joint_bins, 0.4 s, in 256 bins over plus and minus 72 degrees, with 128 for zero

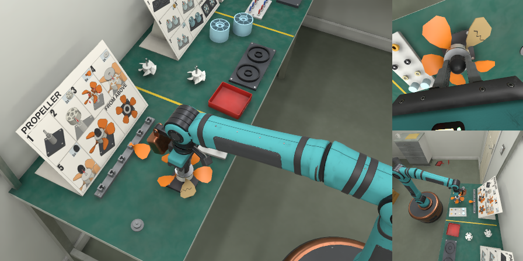R joints 0 5 101 0 73 0, 700 0 893, 1 0 -100, -1 100 0, 31. Camera 395 512 1920, 27 -52 -81, -87 -49 2

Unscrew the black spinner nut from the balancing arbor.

128 128 128 128 128 127 59
